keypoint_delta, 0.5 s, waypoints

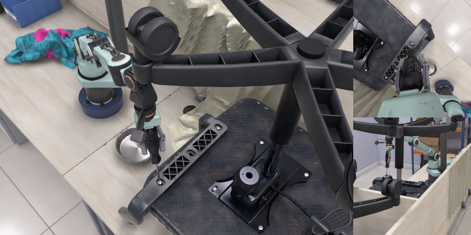R -54 694 450, 9 98 -17, -98 6 -17, 31. Camera 1828, 0 79 61, 100 0 0

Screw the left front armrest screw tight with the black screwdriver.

R501507499490498486507502517
